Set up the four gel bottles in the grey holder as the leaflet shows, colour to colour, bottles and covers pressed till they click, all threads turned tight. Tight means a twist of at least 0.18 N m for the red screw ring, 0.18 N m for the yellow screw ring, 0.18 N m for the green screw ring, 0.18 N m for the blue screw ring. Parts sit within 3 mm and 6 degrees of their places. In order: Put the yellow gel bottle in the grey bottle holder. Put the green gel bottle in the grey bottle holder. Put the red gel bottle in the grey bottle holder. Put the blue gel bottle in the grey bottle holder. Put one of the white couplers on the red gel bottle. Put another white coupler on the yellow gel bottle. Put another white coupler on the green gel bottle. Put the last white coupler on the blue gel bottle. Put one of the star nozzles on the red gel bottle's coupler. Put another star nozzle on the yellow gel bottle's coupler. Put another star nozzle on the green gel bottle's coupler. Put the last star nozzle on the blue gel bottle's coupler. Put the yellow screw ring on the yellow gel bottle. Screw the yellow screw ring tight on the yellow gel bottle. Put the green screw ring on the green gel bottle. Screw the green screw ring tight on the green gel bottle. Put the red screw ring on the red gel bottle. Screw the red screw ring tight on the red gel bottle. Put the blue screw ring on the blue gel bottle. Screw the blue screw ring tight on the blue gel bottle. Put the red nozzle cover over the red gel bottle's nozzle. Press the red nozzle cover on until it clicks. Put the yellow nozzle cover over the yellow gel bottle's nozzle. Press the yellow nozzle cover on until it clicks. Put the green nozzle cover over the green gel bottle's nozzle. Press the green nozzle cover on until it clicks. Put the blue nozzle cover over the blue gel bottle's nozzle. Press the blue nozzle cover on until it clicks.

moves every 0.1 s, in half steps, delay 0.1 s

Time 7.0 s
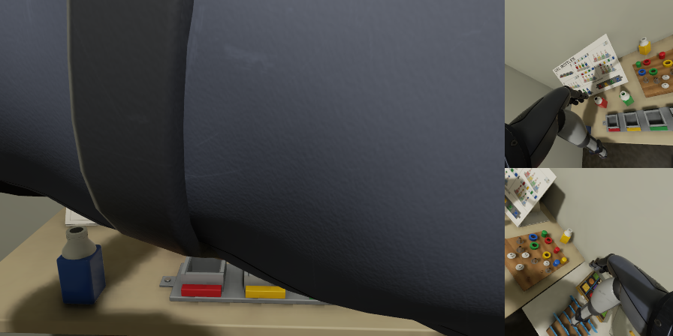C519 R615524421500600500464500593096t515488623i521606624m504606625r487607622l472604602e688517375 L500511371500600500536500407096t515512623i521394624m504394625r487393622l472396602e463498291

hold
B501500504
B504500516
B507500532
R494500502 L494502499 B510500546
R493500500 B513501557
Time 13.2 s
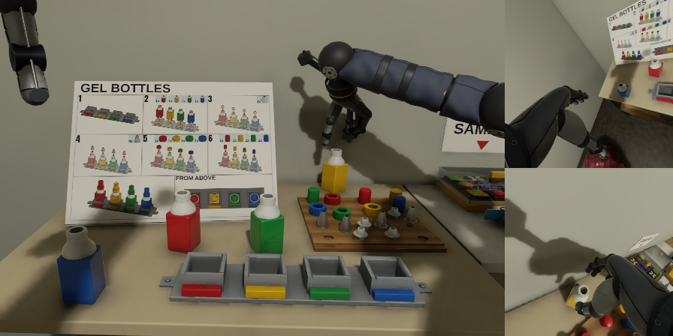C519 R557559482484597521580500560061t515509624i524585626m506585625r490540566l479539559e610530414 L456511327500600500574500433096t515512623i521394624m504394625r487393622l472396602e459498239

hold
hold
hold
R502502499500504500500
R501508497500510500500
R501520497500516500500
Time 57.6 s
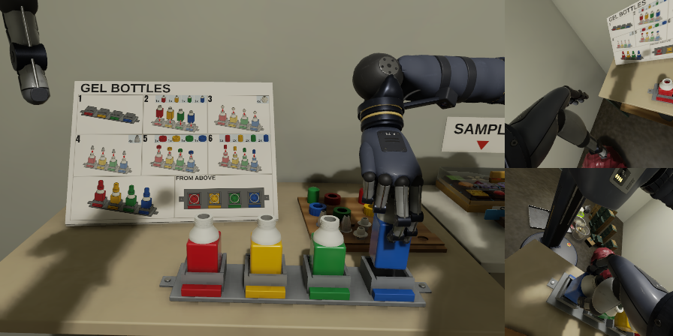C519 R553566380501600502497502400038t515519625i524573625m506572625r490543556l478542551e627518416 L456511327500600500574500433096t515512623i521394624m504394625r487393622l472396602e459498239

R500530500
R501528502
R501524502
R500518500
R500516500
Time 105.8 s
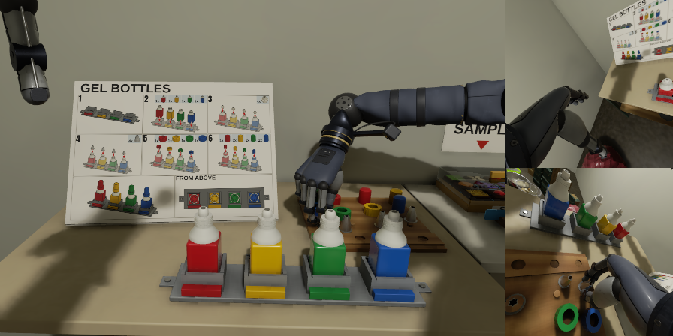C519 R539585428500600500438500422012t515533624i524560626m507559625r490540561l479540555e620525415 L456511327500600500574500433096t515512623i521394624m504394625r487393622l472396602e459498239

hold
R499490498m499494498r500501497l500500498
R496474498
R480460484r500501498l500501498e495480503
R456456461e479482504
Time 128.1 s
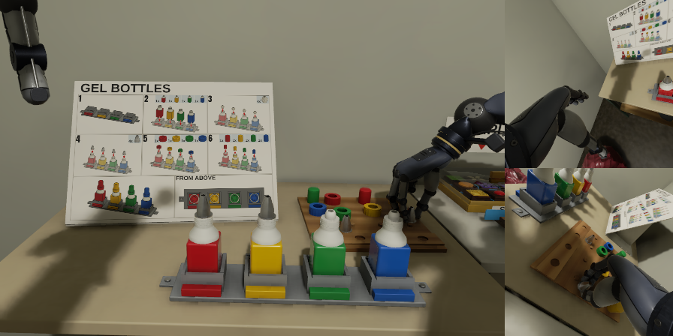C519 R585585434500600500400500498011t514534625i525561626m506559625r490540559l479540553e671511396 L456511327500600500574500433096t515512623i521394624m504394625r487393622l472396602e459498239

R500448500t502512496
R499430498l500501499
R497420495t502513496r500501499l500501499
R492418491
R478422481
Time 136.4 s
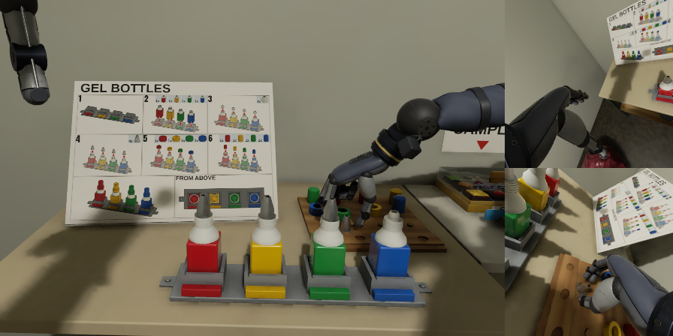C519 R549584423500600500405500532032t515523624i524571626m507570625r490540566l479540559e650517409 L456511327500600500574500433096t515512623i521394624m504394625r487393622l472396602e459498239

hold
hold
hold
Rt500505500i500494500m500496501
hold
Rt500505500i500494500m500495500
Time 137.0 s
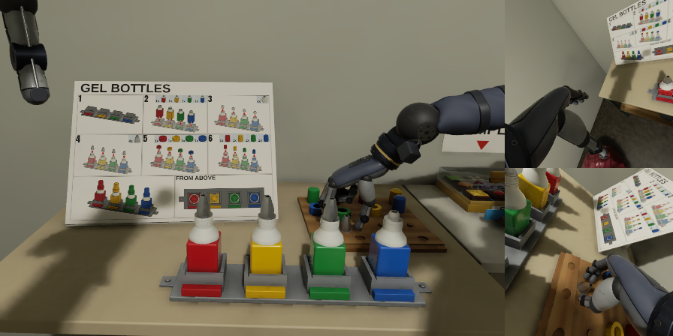C519 R549585423500600500405500532025t515526624i524566626m507567626r490540566l479540559e650517409 L456511327500600500574500433096t515512623i521394624m504394625r487393622l472396602e459499240

Rt500505500i500494500m500494500
Rt500504500i500494500m500494500
Rt500504500i500493500m500495500
Rt500505500i500493500m500494500
Rt500502499i499498499m500498499
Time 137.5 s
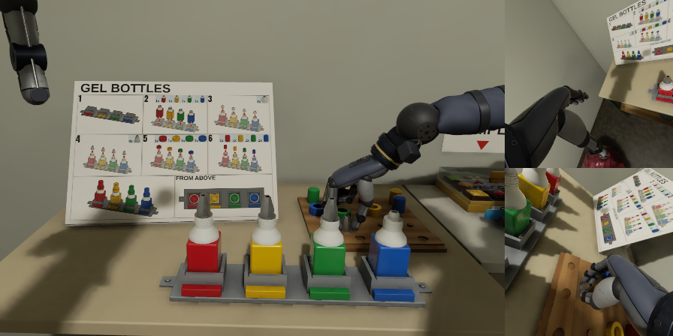C519 R549585423500600500405500532013t515530625i525558626m507560626r490540566l479540559e650517409 L456511327500600500574500433096t515512623i521394624m504394625r487393622l472396602e459499240

Rt500507498i499497498m499497498r500500499
Rt501512496i498496497m499496497r500500497l500500497
Rt501513496i499495498
Ri499494498m500495498r500500497
Rr500500497l501501498
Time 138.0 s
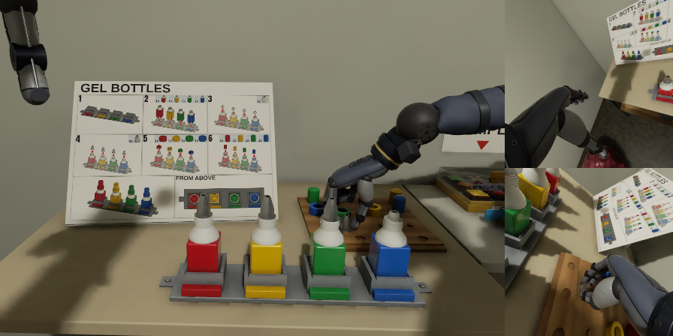C519 R549585423500600500405500532012t516532624i524559625m506559625r490540563l479540556e650517409 L456511327500600500574500433096t515512623i521394624m504394625r487393622l472396602e459499240

Rl501501498
Rr500500497l501501498
R501490497l500500498
R501472494500498500500r500501497l500500498
R502456477500490500500
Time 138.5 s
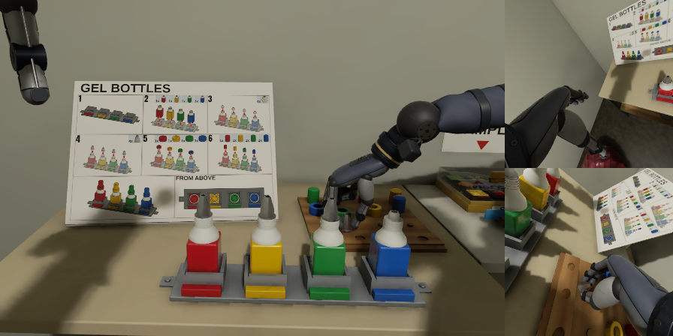C519 R549583423500600500405500531011t516532624i524559625m506559625r490540559l479541553e651517409 L456511327500600500574500433096t515512623i521394624m504394625r487393622l472396602e459499240

R504446450500476500500t500511497r500501498l500501498
R505442430500468500500
R506442425500466500500
R506442425497464499500r500501499
R506442425497464499500
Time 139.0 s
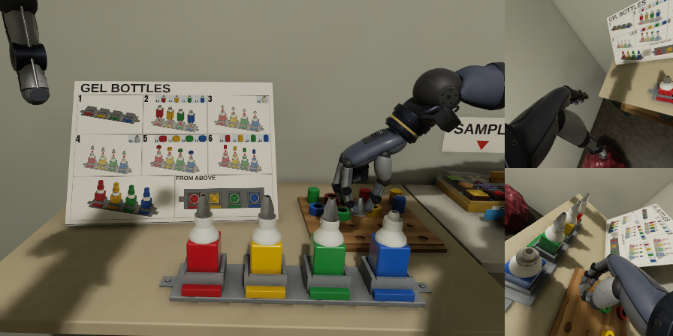C519 R551567405500600500400500504012t515532624i524558625m506559625r490541557l478542551e655513407 L456511327500600500574500433096t515512623i521394624m504394625r487393622l472396602e459499240

R506440425500464500500
R506440425500464500500r499502499
R506442425497466499500
R505446426497466499500
R505466442500472500500
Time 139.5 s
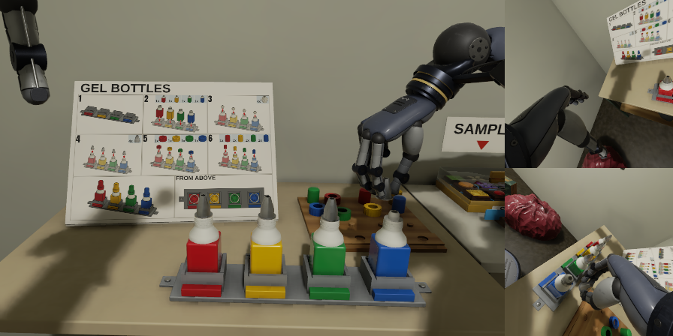C519 R553551385500600500404500471012t515532624i524558625m506559625r490543556l478542551e653510408 L456511327500600500574500433096t515512623i521394624m504394625r487393622l472396602e459499240

R503500467500484500500
R500518486497494499500
R500514496
hold
hold
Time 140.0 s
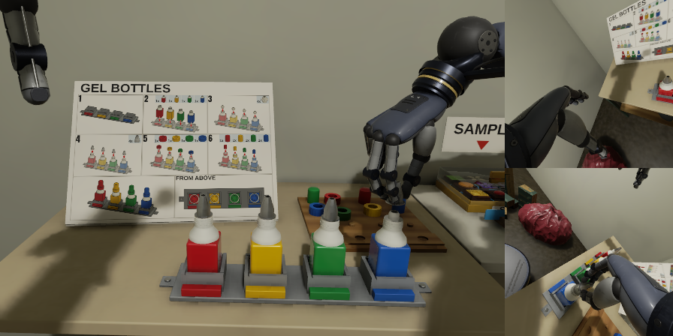C519 R553553380500600499407500464012t515532624i524558625m506559625r490543556l478542551e652511409 L456511327500600500574500433096t515512623i521394624m504394625r487393622l472396602e459499240

hold
hold
R501500502
hold
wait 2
R502510499
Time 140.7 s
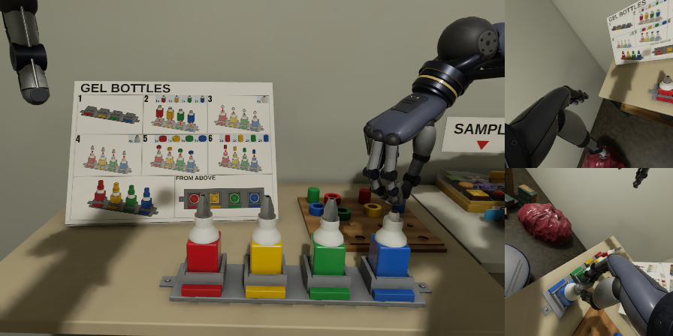C519 R553553380500600499407500464012t515532624i524558625m506559625r490543556l478542551e652511408 L456511327500600500574500433096t515512623i521394624m504394625r487393622l472396602e459499240

R502518499
R501522497
R501520497
R500518500e503496501
R500514500501500502500
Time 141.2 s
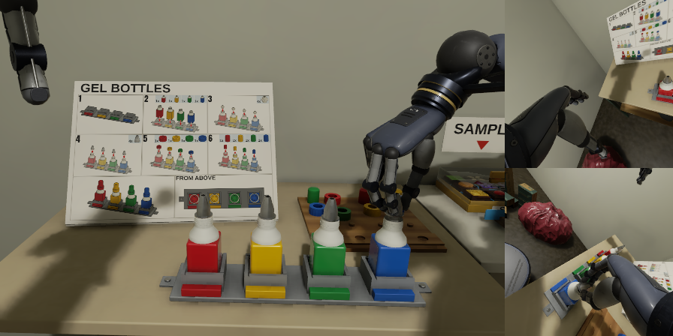C519 R553558380500600499407500464012t515532624i524558625m506559625r490543556l478542551e652512408 L456511327500600500574500433096t515512623i521394624m504394625r487393622l472396602e459499240

hold
hold
R500500500
hold
Rt501508498i499495499m500496499
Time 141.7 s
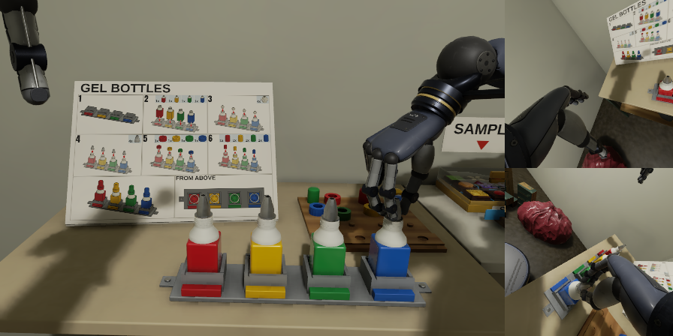C519 R553559380500600500407499464012t515532624i524558625m506559625r490543556l478542551e653511408 L456511327500600500574500433096t515512623i521394624m504394625r487393622l472396602e459499239

Rt500503499i500498499m500499499
Rt500499500i500501500m500501500
Rt500498500i500502500m500502500
Rt500497500i500504500m500503500
Rt500496500i500504500m500504500
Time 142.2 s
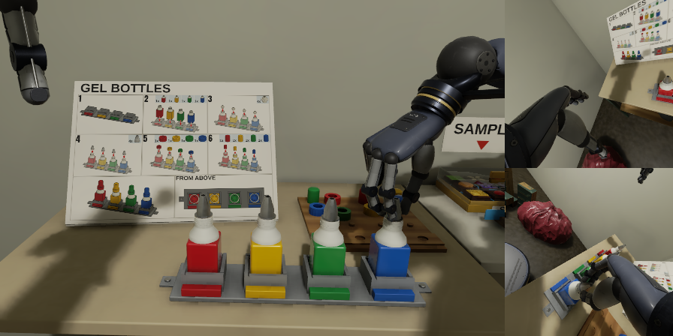C519 R553559380500600500407499464017t515530624i524561625m506562625r490543556l478542551e653511408 L456511327500600500574500433096t515512623i521394624m504394625r487393622l472396602e459499239

Rt500493500i500510500m500508500r500498504l501498502
Rt500495500m500507500r500499503l501497503
Ri499505500r500498507l500498505
Rr500500504
Rr500500502l501500503
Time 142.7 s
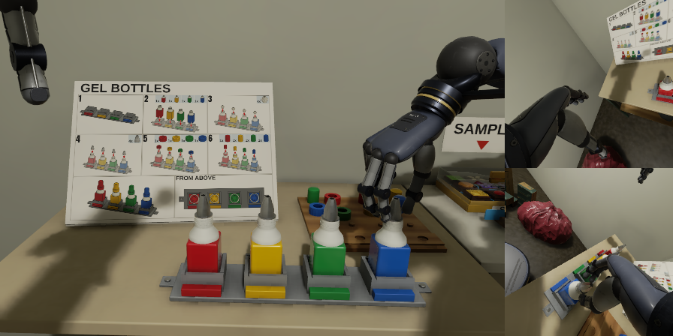C519 R553559380500600500407500464031t515524624i524570626m506570625r490541562l478539556e653511408 L456511327500600500574500433096t515512623i521394624m504394625r487393622l472396602e459499239

Rr500500502l501500502
hold
Rr500500502l500500502
Rr500500502
R500496500t500496500i500504500m500504500
R501476502500498500500t500494500i500507500m500507500r500499501
R502456511500496500500
R507450533502490499500
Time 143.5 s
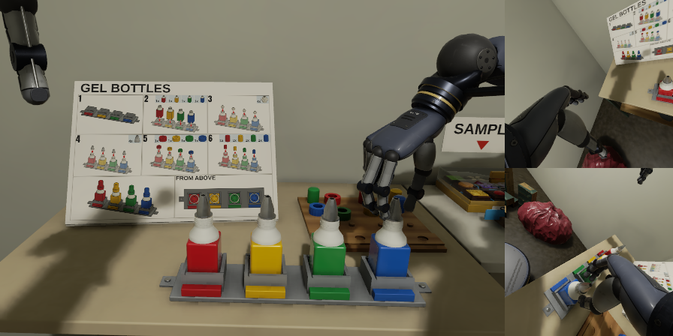C519 R553557380500600500407499463038t515520624i524574626m507574625r490541566l478539559e653511408 L456511327500600500574500433096t515512623i521394624m504394625r487393622l472396602e459499239

R513458558501482497500
R520486580499474498500
R523518592498470501500
R524536596500470500500
R523538595500470500500
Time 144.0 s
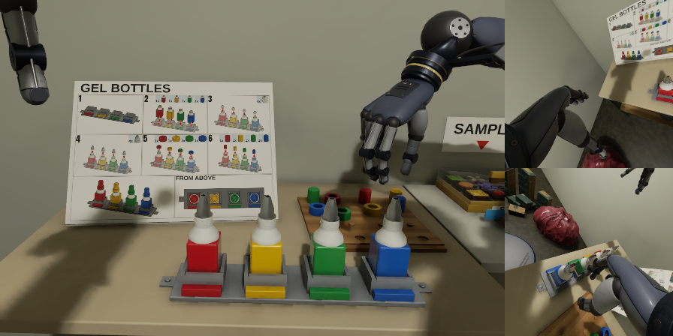C519 R557550397500600500415500447044t515517624i524577626m507577625r490540566l478539559e654510407 L456511327500600500574500433096t515512623i521394624m504394625r487393622l472396602e459499239

R522538593500468500500
R523538595502468499500
R521538596503468501500e461504518
R521540596503470501500
R523538595502470499500
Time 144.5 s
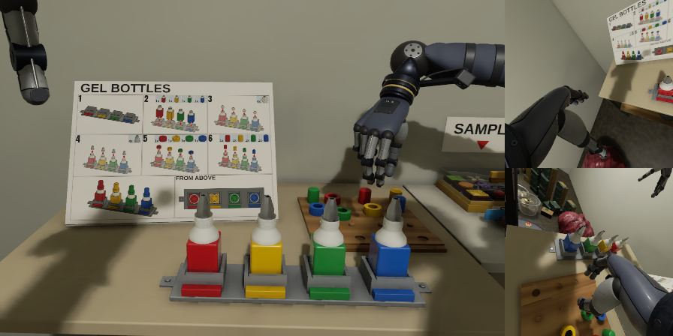C519 R564562426500600499436499423044t515517624i524577626m507577625r490540566l478539559e645513411 L456511327500600500574500433096t515512623i521394624m504394625r487393622l472396602e459499240

R520540587502470499500
R514544562502480499500
R508546535502490499500
R504530514
R502510503502498499500
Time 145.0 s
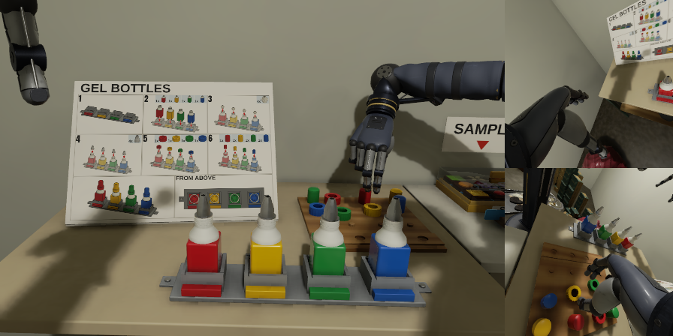C519 R568573442500600499452499412044t515517624i524577626m507577625r490540566l478539559e634518414 L456511327500600500574500433096t515512623i521394624m504394625r487393622l472396602e459499240

hold
R498500501
hold
R500500500
hold
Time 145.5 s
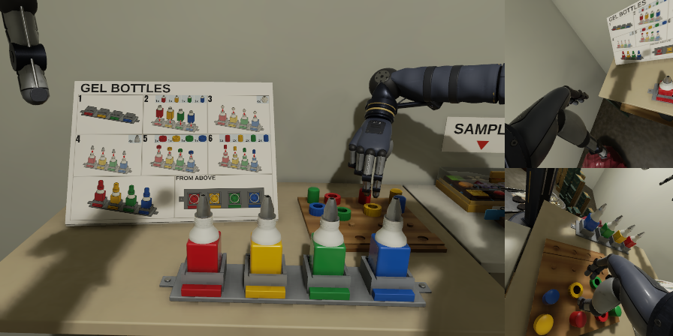C519 R568574443501600500452500412044t515517624i524577626m507577625r490540566l478539559e633518414 L456511327500600500574500433096t515512623i521394624m504394625r487393622l472396602e459499240

hold
R502518499
R503538501501500502500
R503546501
R502542499
R499532498
